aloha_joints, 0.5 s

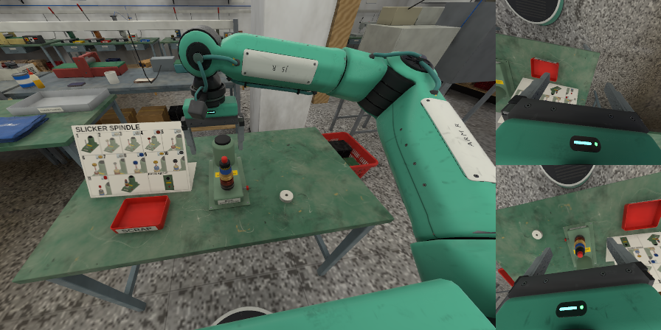R joints 107 17 -84 99 -72 98 -96, 502 12 339, 0 0 -100, 0 100 0, 110. L joints 19 117 -1 107 121 -100 15, 388 529 417, 0 0 -100, 0 100 0, 110. Torso joints 633. Base. Head -9 43. Camera 136 -10 609, 72 -11 -68, -15 -99 0
[0.330, 2.050, -0.012, 1.871, 2.114, -1.740, 0.265, 1.00, 1.874, 0.304, -1.467, 1.726, -1.253, 1.713, -1.677, 1.00, 0.633, 0.000, 0.000, 0.000, -0.155, 0.749]

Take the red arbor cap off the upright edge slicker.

[0.331, 2.050, -0.013, 1.871, 2.113, -1.740, 0.265, 1.00, 1.808, 0.298, -1.551, 1.614, -1.344, 1.653, -1.521, 0.54, 0.633, 0.000, 0.000, 0.000, -0.155, 0.749]
